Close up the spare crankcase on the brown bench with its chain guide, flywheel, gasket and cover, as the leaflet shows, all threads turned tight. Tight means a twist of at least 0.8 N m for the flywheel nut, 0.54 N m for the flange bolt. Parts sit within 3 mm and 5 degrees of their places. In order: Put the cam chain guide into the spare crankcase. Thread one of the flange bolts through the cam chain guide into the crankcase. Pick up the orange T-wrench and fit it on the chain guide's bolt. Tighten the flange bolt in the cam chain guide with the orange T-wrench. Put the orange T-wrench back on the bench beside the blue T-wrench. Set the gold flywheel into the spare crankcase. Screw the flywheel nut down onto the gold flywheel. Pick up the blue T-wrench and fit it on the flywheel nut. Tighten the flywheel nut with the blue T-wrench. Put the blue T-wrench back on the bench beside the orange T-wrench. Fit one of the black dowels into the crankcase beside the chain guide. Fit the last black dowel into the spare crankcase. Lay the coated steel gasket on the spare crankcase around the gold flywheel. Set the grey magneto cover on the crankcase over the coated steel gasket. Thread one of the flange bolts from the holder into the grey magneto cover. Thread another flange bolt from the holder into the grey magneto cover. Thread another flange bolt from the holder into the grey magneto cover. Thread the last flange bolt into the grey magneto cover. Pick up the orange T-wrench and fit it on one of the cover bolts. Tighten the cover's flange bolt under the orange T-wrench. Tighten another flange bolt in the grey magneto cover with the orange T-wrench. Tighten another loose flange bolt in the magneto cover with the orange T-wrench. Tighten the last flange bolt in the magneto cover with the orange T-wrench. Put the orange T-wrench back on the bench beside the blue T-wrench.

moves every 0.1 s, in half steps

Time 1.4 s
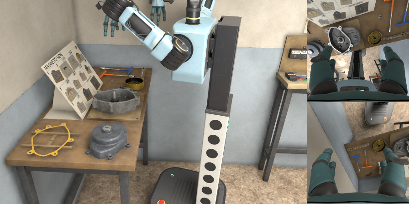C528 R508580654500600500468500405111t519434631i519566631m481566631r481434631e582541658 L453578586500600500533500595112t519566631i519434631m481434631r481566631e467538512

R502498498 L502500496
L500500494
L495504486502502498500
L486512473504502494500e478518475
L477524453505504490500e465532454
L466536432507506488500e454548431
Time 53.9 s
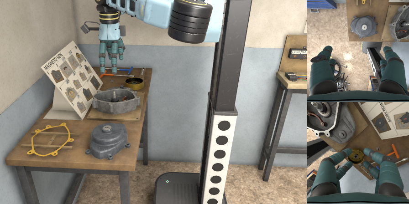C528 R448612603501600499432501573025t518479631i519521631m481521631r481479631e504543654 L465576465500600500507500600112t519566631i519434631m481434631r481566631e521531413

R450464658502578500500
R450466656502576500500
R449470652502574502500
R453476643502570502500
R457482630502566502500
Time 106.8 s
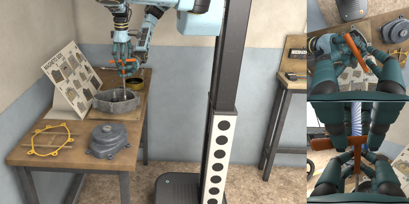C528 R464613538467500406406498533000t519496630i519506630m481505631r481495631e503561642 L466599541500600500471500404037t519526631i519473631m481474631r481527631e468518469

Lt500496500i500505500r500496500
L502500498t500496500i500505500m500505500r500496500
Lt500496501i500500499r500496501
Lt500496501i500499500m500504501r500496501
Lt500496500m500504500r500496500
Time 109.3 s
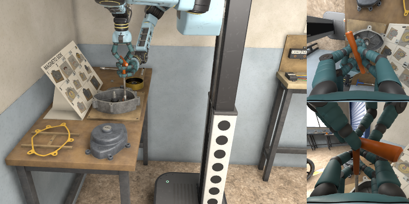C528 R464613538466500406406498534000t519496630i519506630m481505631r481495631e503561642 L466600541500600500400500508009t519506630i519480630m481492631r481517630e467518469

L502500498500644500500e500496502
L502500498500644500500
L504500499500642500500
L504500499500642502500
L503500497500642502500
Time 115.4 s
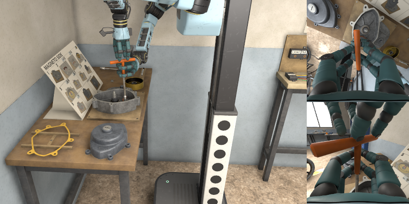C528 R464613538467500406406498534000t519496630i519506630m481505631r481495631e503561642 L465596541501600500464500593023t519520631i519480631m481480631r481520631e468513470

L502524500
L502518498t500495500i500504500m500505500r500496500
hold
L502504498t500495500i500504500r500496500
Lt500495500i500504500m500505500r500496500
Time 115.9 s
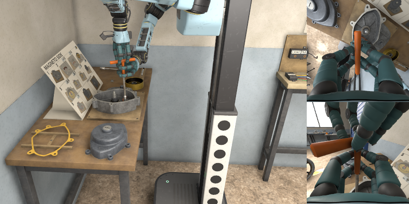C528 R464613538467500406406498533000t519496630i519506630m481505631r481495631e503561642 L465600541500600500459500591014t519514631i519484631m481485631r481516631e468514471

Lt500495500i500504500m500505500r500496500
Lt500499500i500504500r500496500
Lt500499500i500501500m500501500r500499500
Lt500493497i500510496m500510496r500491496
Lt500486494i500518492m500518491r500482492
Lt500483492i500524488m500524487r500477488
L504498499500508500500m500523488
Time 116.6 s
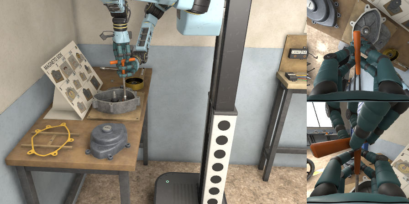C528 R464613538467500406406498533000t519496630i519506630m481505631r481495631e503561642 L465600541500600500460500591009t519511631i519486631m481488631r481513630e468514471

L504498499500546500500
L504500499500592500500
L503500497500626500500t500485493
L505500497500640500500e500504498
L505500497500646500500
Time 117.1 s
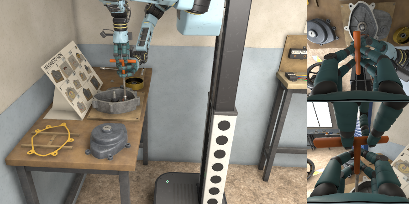C528 R464613538467500406406498533000t519496630i519506630m481505631r481495631e503561642 L465600541500600500511500599008t519511631i519487631m481488631r481513630e468515471

L505500497500646500500
L503500497500646500500
L503500497500646500500
L503500497500646500500e500502500
L503500497500646500500
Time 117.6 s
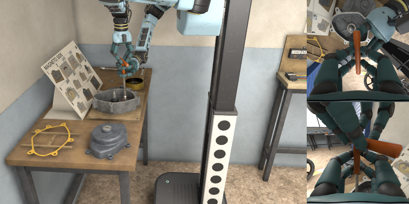C528 R464613537466500406406498534000t519496630i519506630m481505631r481495631e503562642 L466600541500600500596500528008t519511631i519487631m481488631r481512630e468516470

L503500497500646500500
L502500498500646500500
L502500498500646500500
L502500498500646500500e500502500
L502500498500646500500
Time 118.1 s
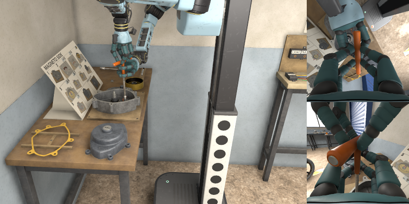C528 R464613538466500406406498534000t519496630i519506630m481505631r481495631e503561642 L466600541500600500571500429008t519511630i519487631m481488631r481512630e468517470

L502500500498638500500
L502500500498598500500
L502500500500552500500t500489495i500518491m500517492r500484492
Lt500496499i500506498m500506498r500494498
L502498498t500501500i500499500m500499500r500501500
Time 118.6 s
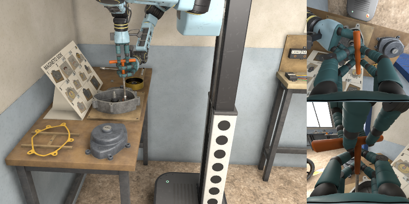C528 R464613538466500406406498534000t519496630i519506630m481505631r481495631e503561642 L466600541500600500514500401009t519511631i519486631m481488631r481513630e468517470

Lt500503500i500497500m500497500r500503500
Lt500505500i500496500m500495500r500505500
Lt500517500i500485500m500484500r500516500
Lt500515500m500486500r500513500
Lt500510500i500491500m500490500r500509500
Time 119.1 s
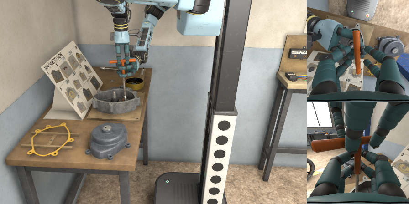C528 R464613538467500406406498533000t519496630i519506630m481505631r481495631e503561642 L466600541500600500514500401029t519522631i519477631m481478631r481522631e468517469

hold
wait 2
L502498500
L504492499
L504474499
L504460499500494500500
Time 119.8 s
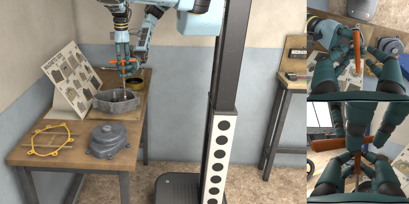C528 R464613538467500406406498533000t519496630i519506630m481505631r481495631e503561642 L466599541500600500514500401041t519528631i519471631m481472631r481528631e468517469

L502462498500454500500
L502478498500410500500e503482503
L502490498500376500500
L502498500500362500500
L502498500500358500500
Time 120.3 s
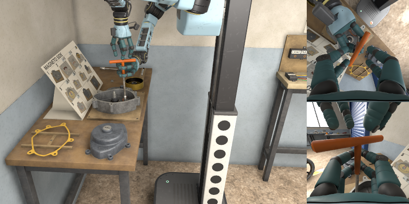C528 R464613538467500406406498533000t519496630i519506630m481505631r481495631e503561642 L466594541500600500569500427041t519528631i519471631m481472631r481528631e468513469

L502500500500358500500
L502500498500358500500e501488506
L502500498500358500500
L503498497500356500500
L504498499500358500500
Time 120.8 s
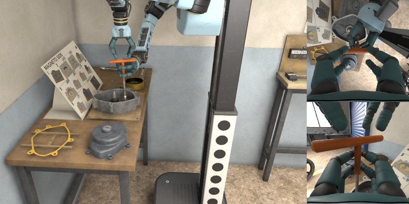C528 R464613538467500406406498533000t519496630i519506630m481505631r481495631e503561642 L466594541500600500597500523041t519528631i519471631m481471631r481528631e469511470

L504498499500358500500
L502500500500358500500e502488508
L502500500500358500500
L502500498500356500500
L502498498500358500500
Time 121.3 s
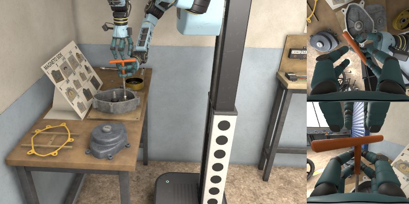C528 R464613538467500406406498533000t519496630i519506630m481505631r481495631e503561642 L466594541500600500529500596041t519528631i519471631m481471631r481528631e469509471

L502498498500358500500e504484507
L502498500500358500500
L504500499498356500500
L504500499500356500500
L502500500500358500500
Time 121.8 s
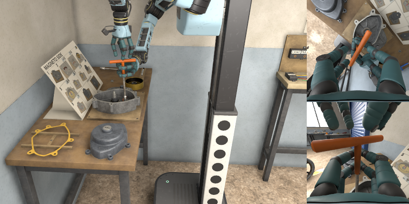C528 R464613538467500406406498533000t519496630i519506630m481505631r481495631e503561642 L466594541500600500431500573041t519528631i519471631m481471631r481528631e470505472

L502498498500358500500e504482511
L502498498500358500500
L502498498500358500500
L504500499500358500500
L504500499500358500500e508478517
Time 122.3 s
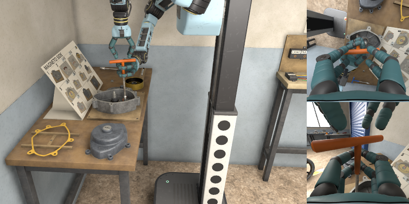C528 R464613538467500406406498533000t519496630i519506630m481505631r481495631e503561642 L466594541500600500403500477041t519528631i519471631m481471631r481528631e471501474

L502500500500358500500
L502498500500358500500
L502498498500364500500
L502498498500404500500
L502500498500448500500
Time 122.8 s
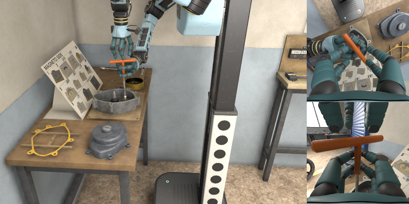C528 R464613538467500406406498533000t519496630i519506630m481505631r481495631e503561642 L466594541500600500464500407041t519528631i519471631m481471631r481528631e473496478

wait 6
L503498497
hold
hold
hold
L504510499500494500500
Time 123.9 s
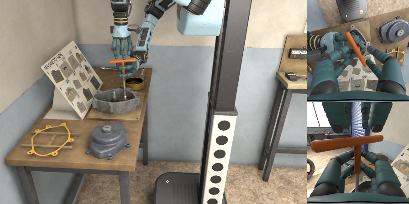C528 R464613538467500406406498533000t519496630i519506630m481505631r481495631e503561642 L466594541500600500472500404041t519528631i519471631m481471631r481528631e473496478

L504518499500488500500
L504526499500488500500
L502526500
L502524500
L502518498t500495500i500505500m500505500r500496500
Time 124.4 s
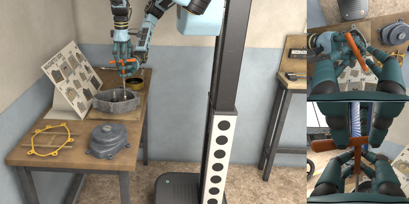C528 R464613538467500406406498534000t519496630i519506630m481505631r481495631e503561642 L466599541500600500478500403041t519528631i519471631m481471631r481528631e472498480

L503512497
Lt500495500i500506500m500505500r500496500
Lt500495500i500506500m500505500r500496500
Lt500495500i500501500m500505500r500496500
Lt500495500m500505500r500496501
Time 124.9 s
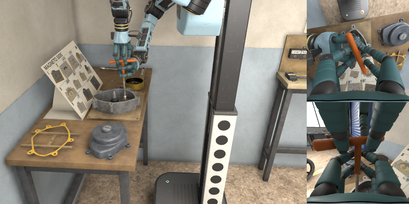C528 R464613538466500406406498534000t519496630i519506630m481505631r481495631e503561642 L466600541500600500478500403027t519520631i519477632m481478631r481522631e472499480

Lt500495500m500505500r500496500
Lt500495500m500505500r500496500
Lt500495500m500505500r500495500
Lt500495500m500505500r500495500
Lt500495500m500505500r500501500
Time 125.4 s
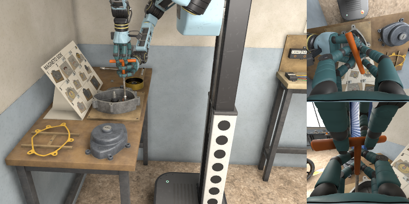C528 R464613538467500406406498533000t519496630i519506630m481505631r481495631e503561642 L466600541500600500478500403021t519513631i519476632m481485631r481517631e472499480

Lt500495500m500505500r500502500
Lt500495500m500505500
Rt500512494i500482490m500481489r500520489 Lt500495500m500506500
Rt500515492i500478487m500477486r500524485 Lt500497498i500507498m500506497r500493498
Lt500489493i500522492m500520489r500478491
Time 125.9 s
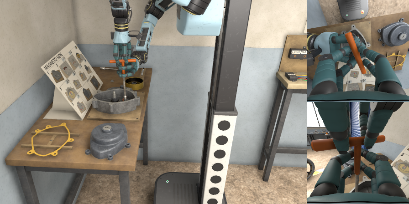C528 R464613538467500406406498533000t519496630i519506630m481505631r481495631e503561642 L466600541500600500477500403014t519507631i519477631m481490632r481520631e472499480

Rr500524486 Lt500481488i500534484m500531480r500465482
Lt500479487i500535482m500534476r500464479
L502498498500502500500i500533482
L502498498500520500500i500532483
L502498498500538500500m500534476
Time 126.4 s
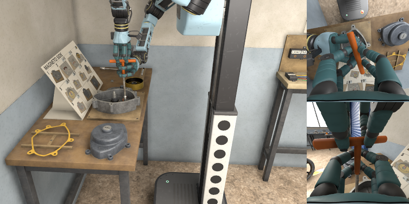C528 R464613538467500406406498533000t519496630i519506630m481505631r481495631e503561642 L466600541500600500475500403008t519506629i519481630m481491631r481516631e472499480

L503498497500554500500
L503498497500556500500
L503498497500542500500
hold
hold
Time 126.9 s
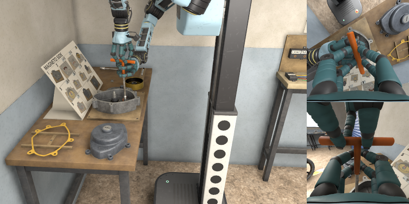C528 R464613538467500406406498533000t519496630i519506630m481505631r481495631e503561642 L466600541500600500445500416008t519506629i519481630m481491631r481516631e471500479

hold
hold
L503498497500532500500
L503498497500566500500
L502498498500592500500
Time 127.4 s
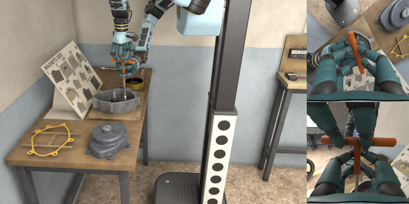C528 R464613538467500406406498533000t519496630i519506630m481505631r481495631e503561642 L466600541500600500433500426008t519506629i519481630m481491631r481516631e471501478

L501498496500594500500
L502498498500566500500
L502498498500536500500
hold
hold
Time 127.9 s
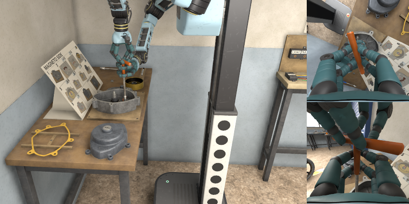C528 R464613538466500406406498534000t519496630i519506630m481505631r481495631e503561642 L466600541500600500408500462008t519506629i519481630m481491631r481516631e470503476

hold
hold
L503498497500532500500e500500500
L503498497500566500500
L502498500500590500500
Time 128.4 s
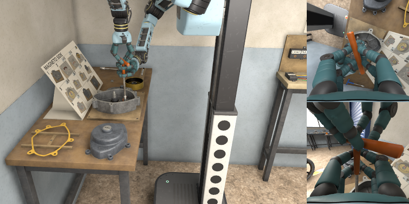C528 R464613538466500406406498534000t519496630i519506630m481505631r481495631e503561642 L466600541500600500401500483008t519506629i519481630m481491631r481516631e470504476

L502498500500592500500
L502498500500568500500
Lt499480488m500534475
hold
hold
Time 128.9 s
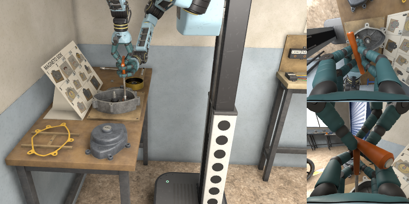C528 R464613538466500406406498534000t519496630i519506630m481505631r481495631e503561642 L466600541501600500402500520008t519506629i519481630m481491631r481516631e469505475

hold
L502498498500532502500
L502498498500566502500
L502498500500592500500
L504498499500594500500
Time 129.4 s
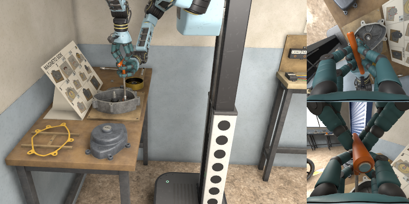C528 R464613538466500406406498534000t519496630i519506630m481505631r481495631e503561642 L466600541500600500416500554008t519506629i519481630m481491631r481516631e469507475

L504498499500566500500
L504498499500536500500
hold
hold
L502498498
hold
